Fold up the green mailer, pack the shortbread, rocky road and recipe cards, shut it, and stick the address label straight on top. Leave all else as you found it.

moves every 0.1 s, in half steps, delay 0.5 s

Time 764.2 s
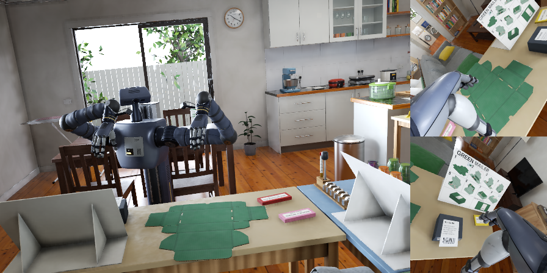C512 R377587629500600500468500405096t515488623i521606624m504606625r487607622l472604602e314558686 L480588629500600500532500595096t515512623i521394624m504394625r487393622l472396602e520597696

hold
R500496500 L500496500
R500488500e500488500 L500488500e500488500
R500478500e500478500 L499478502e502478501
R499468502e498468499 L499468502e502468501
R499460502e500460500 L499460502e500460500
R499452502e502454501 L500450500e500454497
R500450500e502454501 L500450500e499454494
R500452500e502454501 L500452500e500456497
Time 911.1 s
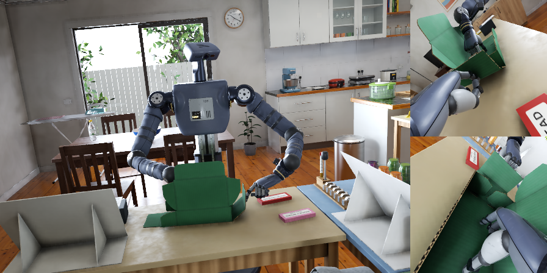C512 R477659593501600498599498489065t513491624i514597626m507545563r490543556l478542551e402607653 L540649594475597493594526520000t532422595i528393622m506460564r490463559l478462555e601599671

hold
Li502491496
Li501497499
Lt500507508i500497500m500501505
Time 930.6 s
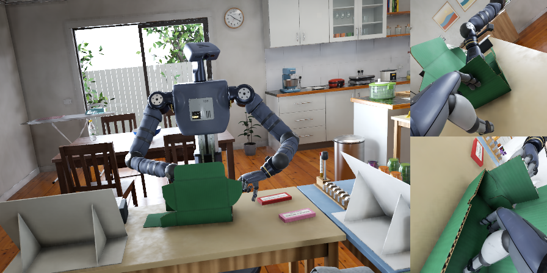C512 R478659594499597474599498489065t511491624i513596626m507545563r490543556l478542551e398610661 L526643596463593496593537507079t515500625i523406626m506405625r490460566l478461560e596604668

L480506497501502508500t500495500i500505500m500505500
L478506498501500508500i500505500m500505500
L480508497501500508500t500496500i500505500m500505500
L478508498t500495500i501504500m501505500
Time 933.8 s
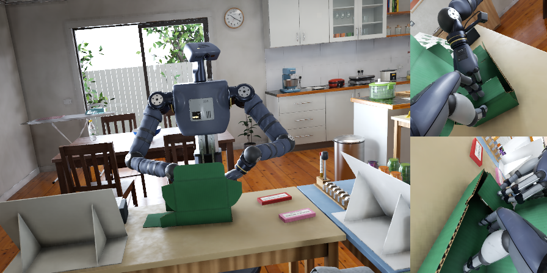C512 R478658593499597474599498489058t512495625i515593627m507545563r490543556l478542551e398610660 L508642595492600500600508501018t516468623i523436625m506435624r490460558l479460553e586603652

R494542498t504505502i501502500m500500501r500500501 L503510497500500497500t500509500m501492501r500500502
Rt504505501i501503499m500500502l500500501 L504508495t500504500m501494501r500500502l500500502
Rt504506502i501501500l500499501 L504506495m501496501r500500502
Rt504507502 Lr500500502l500500502
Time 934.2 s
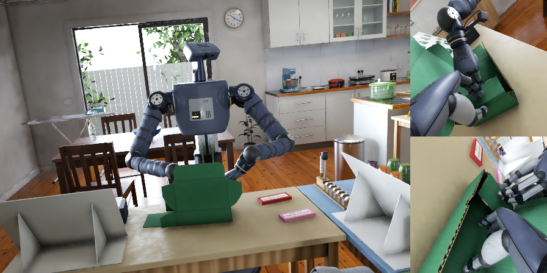C512 R478658593499596473599498489059t511494624i514592627m507545563r490543556l478542551e398610661 L508642595493600499600507501025t515472624i524432625m506433624r490459561l479460555e586602652

Ri501501500m500500499 L502504494r500500502
Rl500501499 L502504494501498498500
Rr499500499 L505508494501500506500l501500501
L507512495501500521500m499500501
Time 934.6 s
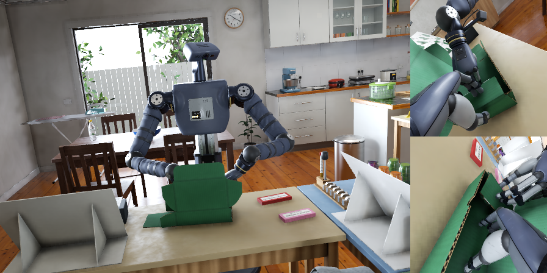C512 R478658593500596472599497489059t511494624i514591627m507545564r490543557l478542552e398610661 L508643596494600499600506501040t515480624i524426626m507425625r490459563l478460557e586602652

L508516493501500531500m499501501
L509516492499500533500
L510516490499500533500m500502500
L509518492501500534500
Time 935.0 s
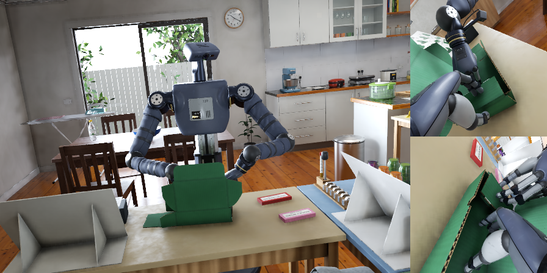C512 R478658593500596472599497489059t510494625i513592627m507545564r490543557l478541552e398610661 L509642596494600498600506502041t515480624i524426626m507424625r490459566l478461559e586602653

L501518493500500526500m500502499
L489518494
L485514493
L491510492
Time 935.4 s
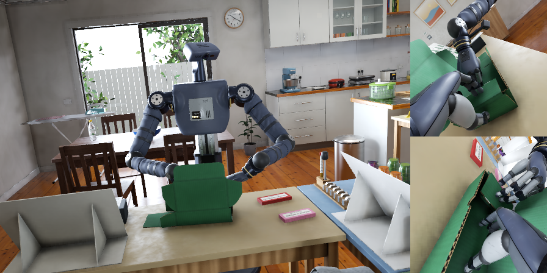C512 R478658593500596472599497489059t510494624i513592627m507545564r489543557l478542551e398610661 L510644596472596498596529501040t515480624i524426626m506424626r490459566l479461559e588605659

hold
L501506493502500501500
hold
hold
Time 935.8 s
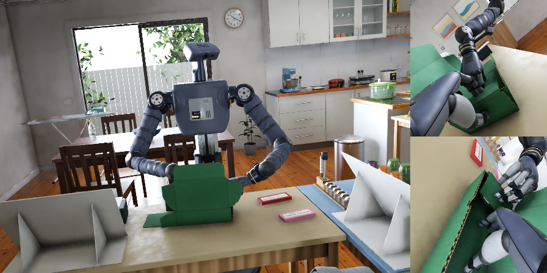C512 R478658593500596472599497489059t510494624i513592627m507545564r489543557l478542551e398610661 L508646596458591498591542501040t515481624i524426626m506426625r490459566l479461559e586609663

L495508493500500487500i499501500
L491512492502500476500t500498500m501501500
L491512492503500471500
L491512492502500468500
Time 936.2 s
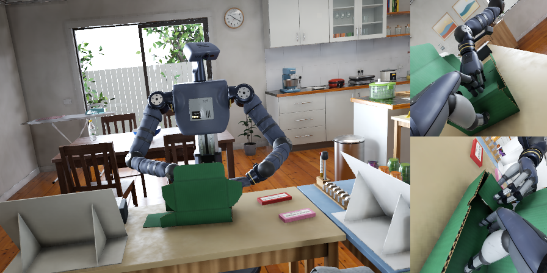C512 R478658593500596472599497489059t510494624i513592627m507545564r489543557l478542551e398610661 L508647596458590498591543501041t515481624i524425626m506426625r490459566l479461559e585609663

L493514492502500468500m500501500
L493516492503500471500
L493518492503498471500
L495518493501498473500i501500500m499501500
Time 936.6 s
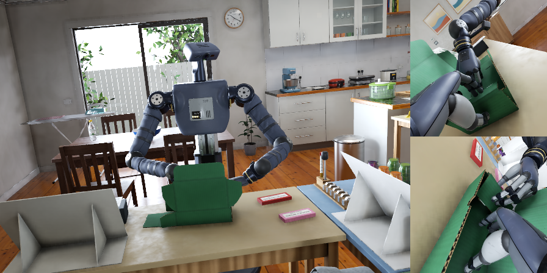C512 R478658593500596472599497489059t510494624i513592627m507545564r489543557l478542551e398610661 L507648596471596498596529501040t515481624i523426626m507426625r490459566l479461559e586607659

L495512493501500483500
Lt501498500
hold
L501506493500500500500t501497500
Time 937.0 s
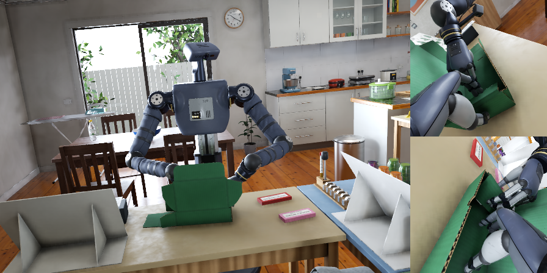C512 R478658593500596472599497489059t510494624i513592627m507545564r489543557l478542551e398610661 L506650596491600499600509501040t515481624i523426626m507426625r490459566l479461559e584605655

hold
Lt500498500i500505500
L503508493t500499500i500506500m501500500
L506508492t500497500i499501500m500501500
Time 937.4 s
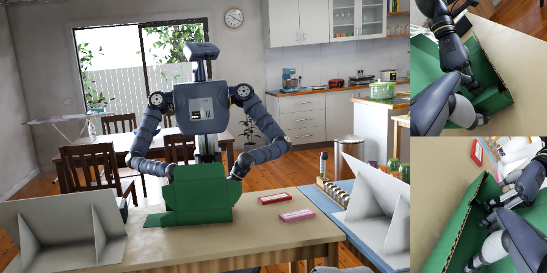C512 R478658593500596472599497489059t510494624i513592627m507545564r489543557l478542551e398610661 L506651596502600499600498502040t515482625i524426626m506426625r490459566l479461559e582604651

L508508493t501485497i499504498m500506498r500500499l500500499
L508506493t501484497i499505499r500500497l500500497
L508506493t501489498m500506499
L505504494i499506499m500506499r500500497
L508504493t501491498i499508498m500508498l500499498
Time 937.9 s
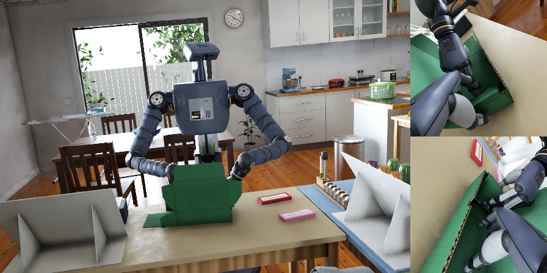C512 R478658593500596472599497489059t510494624i513592627m507545564r489543557l478542551e398610661 L506651596502600498600498502039t515482625i524429626m507426625r490459566l479461559e582604651

L508504493t500490498r500499498
L511504493i499508499m499509498
L511506493
Li499509498m499510497r500500499
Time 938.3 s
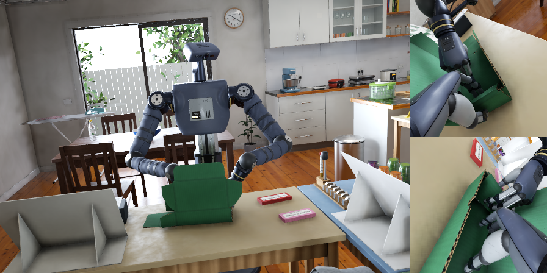C512 R478658593500596472599497489059t510494624i513592627m507545564r489543557l478542551e398610661 L508652596502600498600498502032t515475624i524429625m506428625r490459563l479461557e583604652

L509506492t501492498
hold
Ll501500499
hold
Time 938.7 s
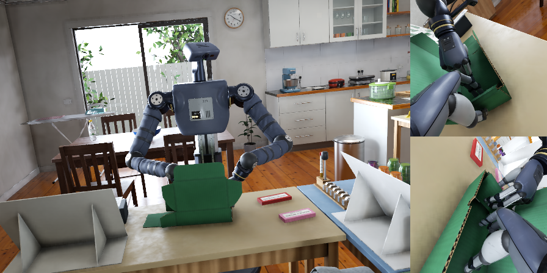C512 R478658593500596472599497489059t510495625i513592627m507545564r489543557l478542551e398610661 L509652596501600498600499502029t515472624i523429626m506428625r490459561l478459555e584604652

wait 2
L512518492
L513530493t501493498r500500499
L516540493i500509498m500508498l500500499
L519548492t501490498i500507499r500499499
L521548493m500506499l500499499
L521546493r499500500l500499499
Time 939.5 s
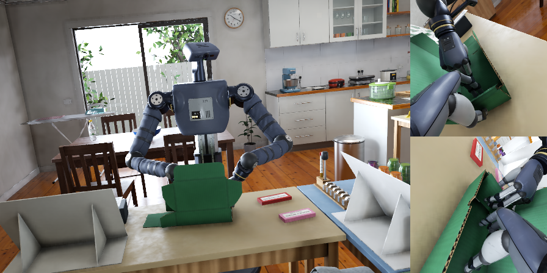C512 R478658593500596472599497489059t510495625i513592627m507545564r489543557l478542551e398610661 L509652596501600498600499502028t515472624i523429625m506428625r490459560l479460554e584604652

Ll500499499
Lr500501500l500500499
L521542493
L521530493r500501502l501501500
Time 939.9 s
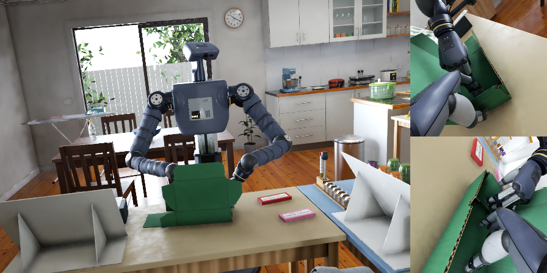C512 R478658594499596472599498489058t509496625i513593627m507545564r489543557l478542551e398610661 L508653596499600496600501501028t515473624i524431625m507429624r490457557l479459553e584604653

L521514493r500502502l501501501
L518502494r500502503l501501502
L515492494m500508498
L512492494t501492498i499510498m500510497
Lt501495498
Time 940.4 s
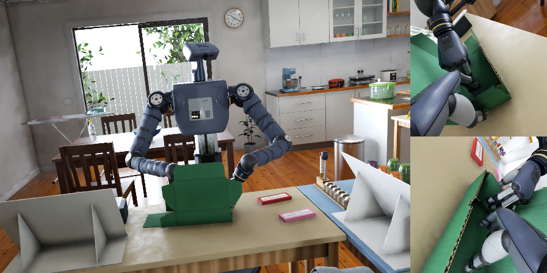C512 R478658594499596472599498489059t510495625i513593627m507545564r489543557l478542551e398610661 L508653596500600497600500501029t515473624i524430625m506428624r490456556l478459552e584604653

Lm499510497
hold
hold
R493514497506502499500t505511502i502495501 L508508491
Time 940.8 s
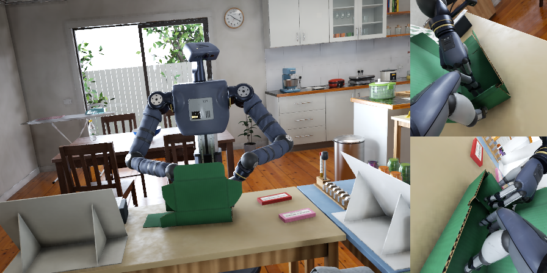C512 R478658593500596472599497489059t510495625i513593627m507545564r489543557l478542551e398610661 L509651596501600498600499502027t515469623i524428626m507427626r490458559l479460554e585604653

R491488498507504498500t505522502i502484501m500500501r500500501l501499501 L508512491r500500501
R495462503510512490500t505532500i502472500 Lm500508498
R498444509515520481500t503525499i502477499m500500499r500501500l501500500 L506508499t501491498i499506499m500506499
R499444514518524478500t502516497i502485497r500501499l500501499 L503508503t501489498
R502448514516526480500t500477498i499526498m499499510r500498509l501498508 Lt501488497i499506498m500506498
R503456512515526481500t500479494i498523494 Lt502486496i499509498m500509498r500500499
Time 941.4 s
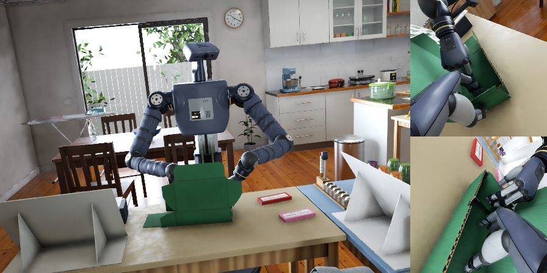C512 R478658593499596473599498489057t510497625i514593627m507545564r489543557l478542551e398610661 L509651596501600499600499502025t515469623i524429626m506428625r490458559l479460554e585603653

R504462514514528483500t500489487i499509481m500500509 Lt502484496
R507474516509530489500t500504483 L502508501
R507490511504520495500t500508487i501492488 Lt502482495i499510498m499510497r500500499l500499499
R505500504t501510493i502491497
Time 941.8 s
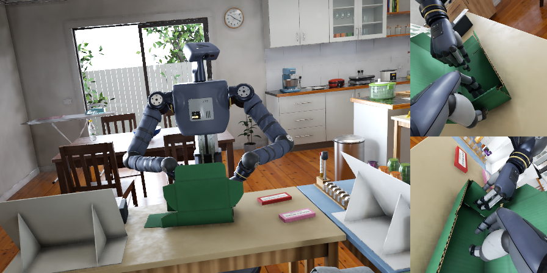C512 R477648595507598483596488475011t516529625i517564627m507545563r490543557l478542552e394609663 L510651595501600498600499502025t515471623i524432625m506430625r490458560l479460554e585603653

Rt501509497i501490499 Lt502480493i498511497m499511496
R501500498500500500500t501505499i501495500 L501500498500500500500
Rt500501500i500496500 Lt503478493i498512497m500512496r500500499l500500499
R498500499t500499500 L498502499t503476492i499513496m500514495
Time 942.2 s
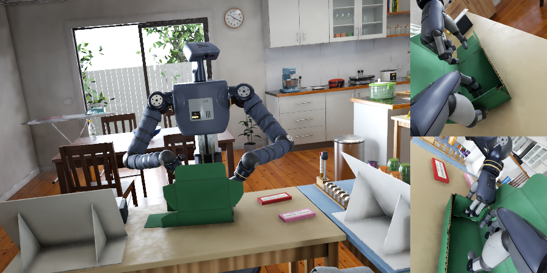C512 R478639599516598489586481454032t516514613i515578611m506544574r490541566l479539560e394611668 L510651595501600499600499502024t515471623i524433625m507431625r490458559l479460554e585603653

Rt500501500 Lt503475491i499514496r500499498
Rt500503500 Lt503473490m499514495
Rt500506498i501494497m500500498r500500498l500500498
R503498503501504498500t501500500i500500499m499500500r500499500l500500499 L500504503t504472489i498514496m499515495l500499499
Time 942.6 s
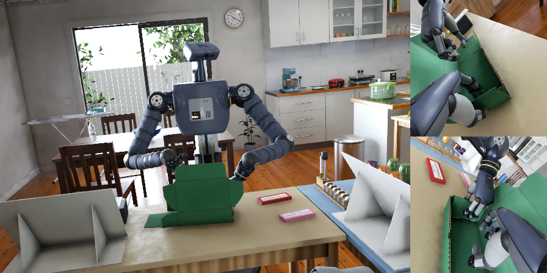C512 R479639599517598489585480451017t517524606i517568608m506544574r490541566l479539560e394612669 L510651595501600498600499502023t515470623i523433625m506431625r490458559l478459553e585603653

R507490508501510498500t500501500i500501500 L502506504503500500500
R512490514501520498500m500500501r500500501l500500501 L502506504504502501500
R512496517500530500500
R512500520500536500500
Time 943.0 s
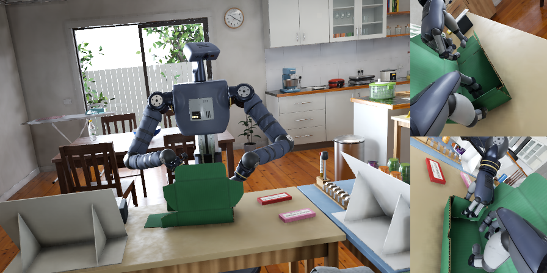C512 R479639599517598489585480451015t517525606i517566608m506544574r490541566l479539560e394612669 L510651595501600498600499502022t515470624i524434625m507432625r490457557l478459552e585603653

R512500520500536500500
R511502522502536501500
R512502520500536503500
R512500520499536502500
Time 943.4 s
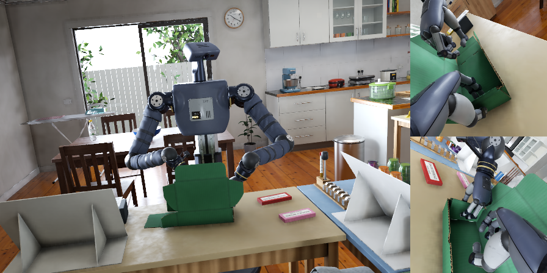C512 R480637601517598489580480444012t517528606i518566607m506544574r490540566l479539559e396614672 L510651595500600500600500501022t515470623i524434625m506433625r490457556l478458551e585603653

R512500520500536500500
R512502520502536501500e554516535
R514502521500536503500e542510521
R514504521500536503500e532506511
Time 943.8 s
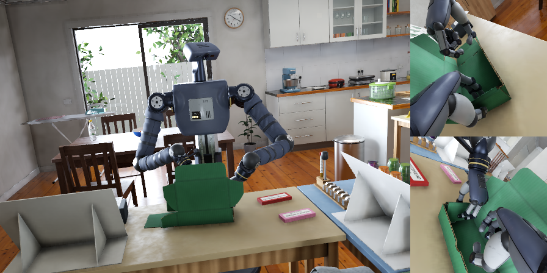C512 R483637606513598485559480422012t517528606i518566607m506544574r490540566l478539560e407622683 L510651595500600500600500501021t515470623i524434625m506433625r490457556l478458551e585603653

R513508518502536501500e531506507
R514520511500528500500e528504507
R516536503499516502500e520504511
R515544497
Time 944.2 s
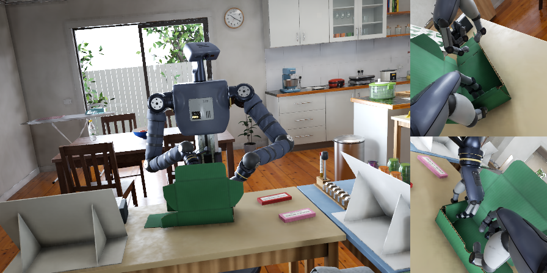C512 R485637610508598482535481408012t517528606i518566607m506544574r490540566l478539560e418626691 L510651595500600500600500501021t515470623i524434625m506433625r490457556l478458551e585603653

R509542495
R502538494500500500500
R499536494
R498524496
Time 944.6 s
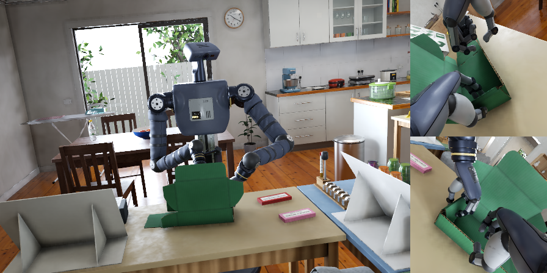C512 R488641614503598481513481403012t517528606i518566607m506544574r490540566l478539560e424627693 L510651595500600500600500501021t515470623i524434625m506433625r490457556l478458551e585603653

hold
hold
R498512499t500505500i500496500
R498512499503500500500
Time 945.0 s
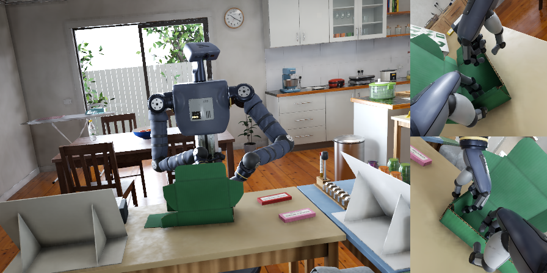C512 R490649613502598481512481403012t517528606i518566607m506544574r490540566l478539560e424627694 L510651595500600500600500501021t515470623i524434625m506433625r490457556l478458551e585603653

R500512497i500496500
R500514497504500501500i500496500
R500514497t500501500i500496500
R500514497t500502500i500495500
R500514497t500503500i500495500
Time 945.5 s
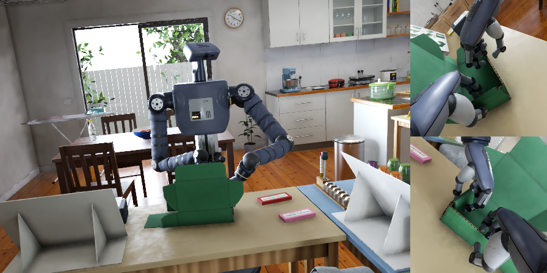C512 R490651612502598480512480403009t517530606i518564607m506544571r490540566l478539560e424627694 L510651595500600500600500501021t515470623i524434625m506433625r490457556l478458551e585603652

R501514496i500495500
Rt500503500i500495500
Ri500495500
Rt500503500i500497500
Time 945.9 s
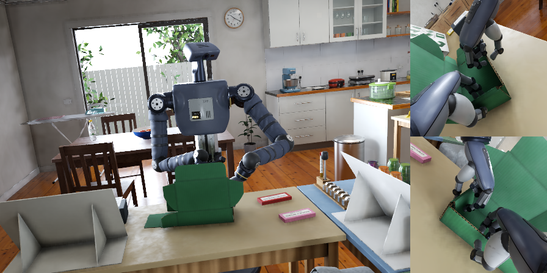C512 R490651611502598482512482402003t517533606i518559608m507543569r490540566l478539560e425627693 L510651595500600500600500501021t515470623i524434625m506433625r490457556l478458551e585603652

Rt501500500i500500499
Rt501504497i501494496m500501505r500500499l500500499 Lt502479493i499510497m500511495
R501516498t502510493i503488492m500501502r500500497l501500497 L500504500t501493498i500504499m500504499
Rt502515490i504485489m500501499 L497504497t500501500i500499500m500499500
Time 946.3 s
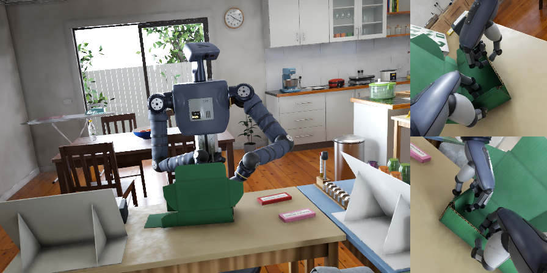C512 R490651611502598482512481402000t517536606i519554608m507543568r490540566l478539560e425627693 L510651595500600499600500501021t515470623i524434625m506433625r490457556l478458551e585603652

R500516500i503486490m500501498r500500497l501501497 L495502496t500502500i500498500m500498500
R500518500t502516491i503485490m500501498r500500497l501501497 L494502495
Rm500501498 L497502495
R501518498504500501500i503485491m500500498r500500497l500500498 Lt500497499
R501518496513500503500 Lt500496499
R501518493520498503500i503485490m500500499r500501497l500500498e507498472 Lt500496500i500502500m500501500r500503509l501503508
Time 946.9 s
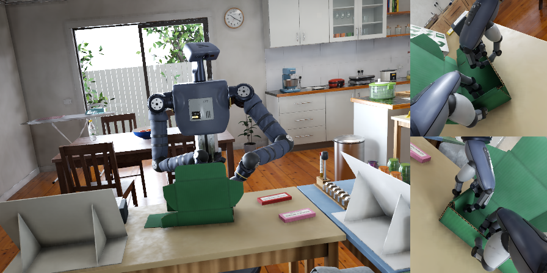C512 R490651611502598482511481402000t518537605i519552607m507544566r490540564l479539557e425627693 L510651595500600500600500501025t515473624i524433625m506432625r490457556l478458551e584603652

R500516490522498505500e499494456 Lt500492499i499504499m500504499r500502507l501503506
R502516491520498503500e495492452 Lt501489498i499506499m500505499r500501502l501501502
R501516496513498503500r500501498l500501499e494494469 Lt500490498i499504499
Lt500492498m500502499
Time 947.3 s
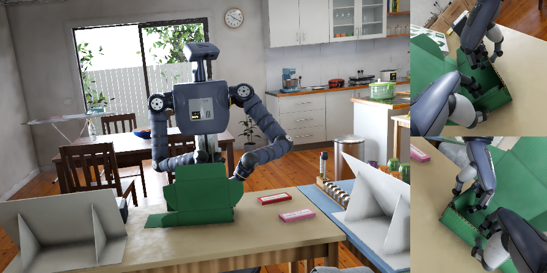C512 R490651611503599483511483402000t518537605i519552607m507545564r490540560l479540554e426627692 L509651595500600500600500501029t515475624i524431625m506431625r490457556l478458551e584603652

Lt499495499i500501500m500500499r500500497l500499498
Rr500501499l500501499 Lt499496499i501500500m500499500r499499498
Lt499495499i500501500r499499500l500499500
L501500498t500485496i499506498m500505499l500500501
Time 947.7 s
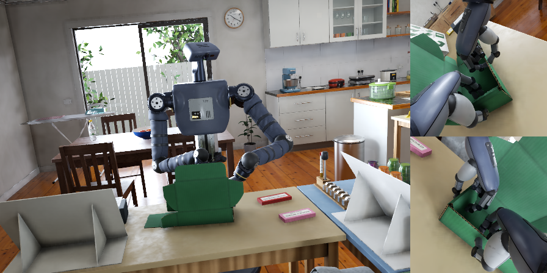C512 R490651609501600495511495401000t518537605i519552607m507545563r490541558l479540552e426626685 L509651595500600500600500501026t516474624i523433625m506433625r490459563l479461557e584603652

L504502498t501475492i498511497m499510497r500499500
L505502497t502470489i498513496m499513495r500499498l500500498
L505500497t502472489i499513496m499512495
L505500497r500499497
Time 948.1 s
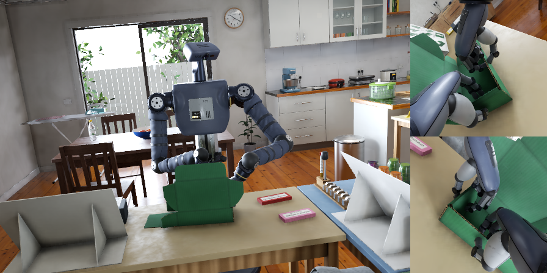C512 R490651609501600497511497401000t518537605i519552607m507545563r490542557l478541551e425625683 L509651595500600500600500501025t516473624i524434625m506433624r490459559l479459554e584603652

L505500497i499513496m500512495l500499498
R502516501503498503500 Lt502475490
L505500497m500513495
hold
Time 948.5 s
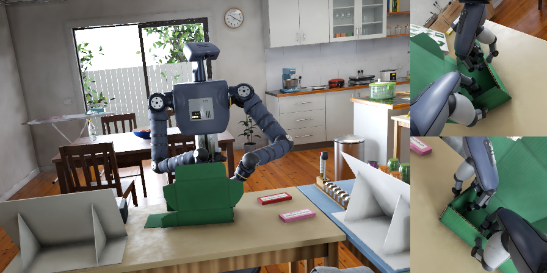C512 R490651609501600497511497401000t518537605i519552607m507545563r490542556l478542551e425625683 L511651595500600500600500501017t515468623i523437624m506436624r490458559l478459553e585603652

R500516503 L504500498
hold
hold
hold
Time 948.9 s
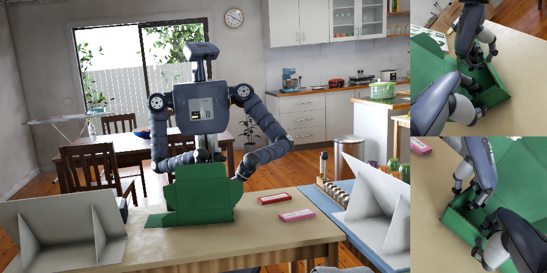C512 R490651609501600497511497401000t518537605i519552607m507545563r490542556l478542551e426625683 L511651595500600500600500501016t516467623i524436625m506436624r490457556l478458551e585603652

L504510498t500481493i498511496m499510495
L506518499t499485495i498509497m499509496
L506526499t499487496i499508498m499507498
L507536498t499489497i499507498m500506498
L510544498t501489497i499506499m500505499
L511546499t501489497
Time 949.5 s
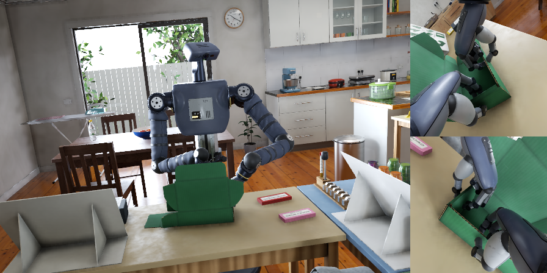C512 R490652609501600497511497401000t518537605i519552607m507545563r490542556l478542551e426625683 L511651595500600500600500501016t516467623i524436625m507435624r490457556l478458551e585603652

L513546500i499505499
Lt501489497r500500501
Lm500504500
hold
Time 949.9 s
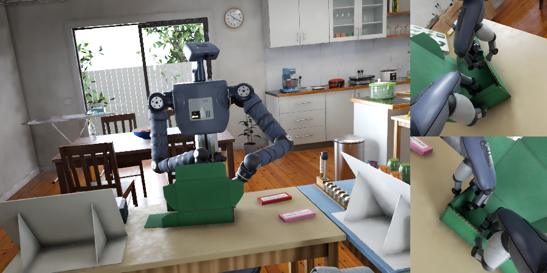C512 R490652610501600497511497401000t518537605i519552607m507545563r490542556l478542551e426625683 L511652595498600499600502501017t515469624i524436624m506436623r490456555l478458551e585603653

L516540500t501486496i499506499m499505499
L514528501t502476491i499511496m499509496r500501503l501500501
L513514500t503472489i498513496m499512495r500500502
L511502499t503472488i498514495m500513495
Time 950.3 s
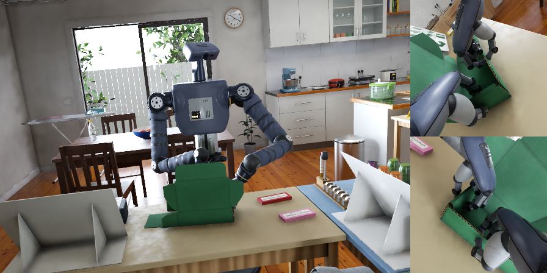C512 R490652610501600497511497401000t518537605i519552607m507545563r490542556l478542551e426625683 L511653594499600497600501500018t516469624i523436625m506436624r490457554l478458551e584604653

L510490500
L506488499t502473489i498515495
hold
hold
hold
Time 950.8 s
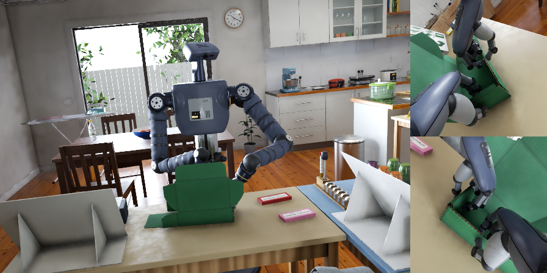C512 R490652609501600497511497401000t518537605i519552607m507545563r490542556l478542551e426625683 L511652594500600498600500500017t515468624i523436625m506436624r490456555l478458551e585603653

hold
L496502502487498494500t501486495i499507498m499507497
L492508504475496490500t500501500i500501500m500501500
L491514505470496489500t500501500i500498500m500498500
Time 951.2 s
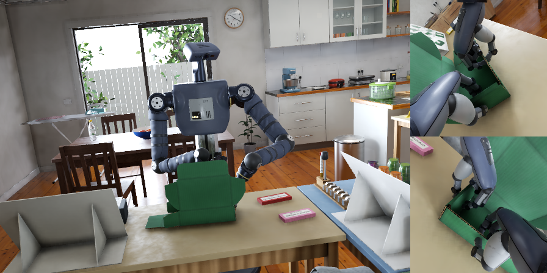C512 R491652609501600497512497401000t518537605i519552606m507545563r490542556l478542551e426625683 L512651595500600499600500501017t516468624i523436625m507436625r490456555l478458551e586603653

L491520508471496492500t500501499i500496500m500496500
L494526508474498494500t501500499i500496500m500495500
L496528505481502498500
L499518502491502498500i500499500
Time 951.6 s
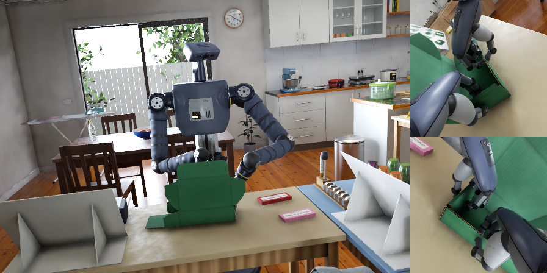C512 R491652609501600497512497401000t518537605i519552606m507545563r490542556l478542551e426625683 L512652595504599490600496503019t516470624i523437625m506437624r490457556l478458551e587603655

Lm500501500
Lt500496500m500500501r500504511l501503508
Lt500492499i500503500m500502500r500503509l501502506
Lt500488498i500505499m499503499r500501504l501501502
